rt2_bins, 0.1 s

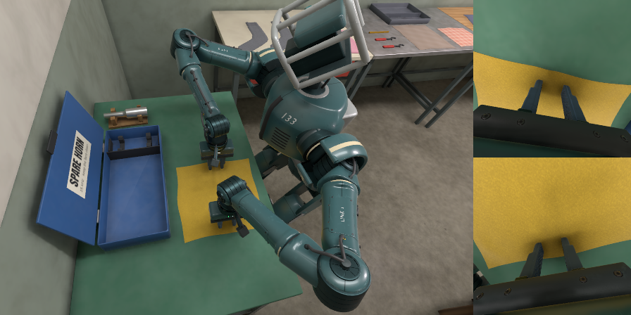R 308 -20 814, 0 1 -100, 99 -13 0, 33. L 338 204 813, 0 1 -100, 99 -13 0, 35. Base. Camera 476 481 1573, -27 -54 -80, -94 33 9

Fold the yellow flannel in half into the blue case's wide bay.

0 128 129 128 128 129 128 192 128 128 129 128 128 128 188 128 128 128
